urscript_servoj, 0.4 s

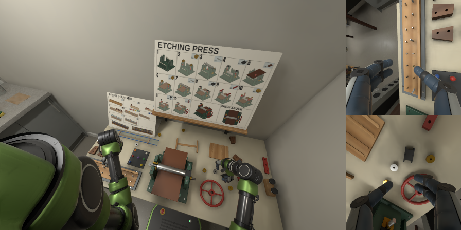R joints 8 -17 120 33 -78 129, 398 -202 967, 0 4 -100, -73 -68 -3, 44, tips 0 -31 145, 12 30 147, -12 31 147. L joints 36 -11 124 0 -100 129, 279 449 1017, -47 28 -84, 85 -12 -51, 43, tips 0 31 145, 12 -30 146, -12 -30 146. Torso joints 774. Base. Camera 106 21 1776, 62 17 -77, 26 -97 0
servoj([0.1468, -0.2973, 2.0992, 0.5778, -1.3556, 2.2584]) # right
rq_move(166) # right
set_thumb([0.000, -0.031, 0.145]) # right
set_index([0.012, 0.030, 0.147]) # right
set_middle([-0.012, 0.031, 0.147]) # right
servoj([0.6239, -0.1855, 2.1626, 0.0005, -1.7381, 2.2599]) # left
rq_move(167) # left
set_thumb([0.000, 0.031, 0.145]) # left
set_index([0.012, -0.030, 0.146]) # left
set_middle([-0.012, -0.030, 0.146]) # left
set_torso([0.774])
set_base([0.000, 0.000, 0.0000])

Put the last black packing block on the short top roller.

servoj([0.2358, -0.2634, 1.9397, 0.4960, -1.1791, 2.3043]) # right
set_middle([-0.012, 0.031, 0.146]) # right
set_thumb([0.000, 0.030, 0.145]) # left
